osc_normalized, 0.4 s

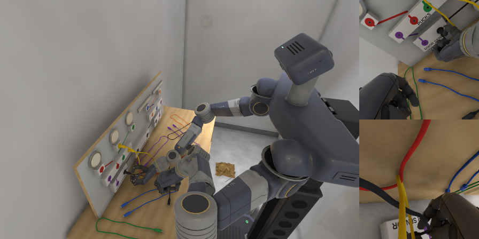R 660 73 75, 99 13 10, -2 71 -71, 3, tips 17 33 107, 18 59 108, 6 43 74, -10 40 66, -22 39 59. L 438 164 145, -2 14 -99, -99 -16 0, 11, tips 17 -28 107, 18 -65 108, 7 -43 74, -10 -40 66, -21 -39 59. Base. Camera 302 626 878, 16 -79 -59, -98 -21 2

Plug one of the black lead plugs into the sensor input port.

[-0.001, -0.002, -0.003, 0.000, 0.000, 0.000, 1.00, 0.000, 0.029, -0.003, 0.007, -0.036, -0.002, 0.000, 0.000, 0.000, 0.000, 0.000, 0.000, 0.000, 0.000, 0.000, 0.000, 0.000, 0.000, 0.000, 0.000, 0.000, 0.77, 0.000, 0.000, 0.000, 0.000, 0.000, 0.000, 0.000, 0.000, 0.000, 0.000, 0.000, 0.000, 0.000, 0.000, 0.000, 0.000, 0.000, 0.000]
